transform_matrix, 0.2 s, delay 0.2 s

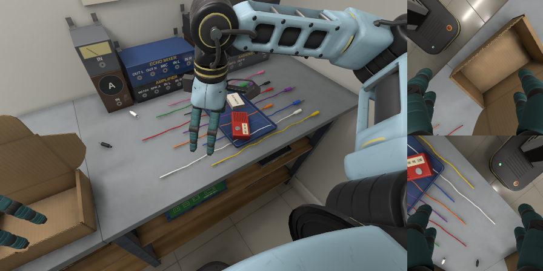R 378 -204 185, 0 0 -100, -71 70 0, 112, tips 19 -66 131, 19 66 131, -19 66 131, -19 -66 131. L 375 206 184, 1 0 -100, 70 71 1, 112, tips 19 66 131, 19 -66 131, -19 -66 131, -19 66 131. Base. Head -30 50. Camera 120 -40 515, 56 -32 -77, -50 -87 0
right matrix: -0.703 -0.711 -0.001 0.378 -0.711 0.703 0.003 -0.204 -0.001 0.003 -1.000 0.185; gripper: 0.112; thumb: 0.019 -0.066 0.131; index: 0.019 0.066 0.131; middle: -0.019 0.066 0.131; ring: -0.019 -0.066 0.131
left matrix: -0.712 0.702 0.013 0.375 0.702 0.712 -0.004 0.206 -0.012 0.006 -1.000 0.184; gripper: 0.112; thumb: 0.019 0.066 0.131; index: 0.019 -0.066 0.131; middle: -0.019 -0.066 0.131; ring: -0.019 0.066 0.131
base: 0.000 0.000 0.000
head: -0.524 0.871

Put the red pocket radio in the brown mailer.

left thumb: 0.019 0.067 0.131
base: 0.003 -0.097 -0.004
head: -0.522 0.871
